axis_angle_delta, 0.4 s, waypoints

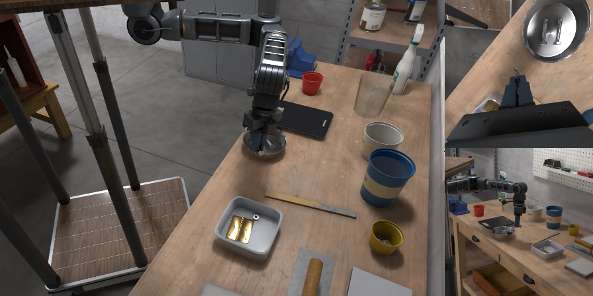R 554 -476 1000, -7 4 -100, 96 27 -6, 8. Camera 283 -1138 1628, 18 72 -67, 97 -25 -1

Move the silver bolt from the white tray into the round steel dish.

position: 2.4 8.8 -2.1; rotation: -0.20 0.37 -0.90 5.1; gripper: 0.0
